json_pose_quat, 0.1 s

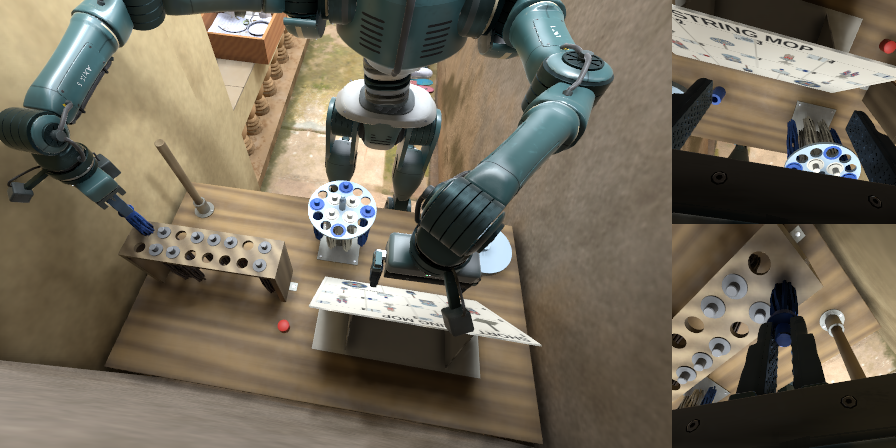R 510 -520 299, -1 1 -100, -46 -89 -1, 12. L 608 58 373, 0 1 -100, 1 -100 -1, 110. Base. Camera 778 -46 841, -48 -6 -87, -15 99 2
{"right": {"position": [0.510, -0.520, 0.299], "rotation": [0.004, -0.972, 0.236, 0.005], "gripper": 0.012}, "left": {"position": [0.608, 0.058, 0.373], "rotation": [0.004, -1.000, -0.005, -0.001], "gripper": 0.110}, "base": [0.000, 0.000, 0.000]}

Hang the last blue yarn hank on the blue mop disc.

{"right": {"position": [0.510, -0.520, 0.354], "rotation": [0.003, -0.972, 0.237, 0.007], "gripper": 0.000}}
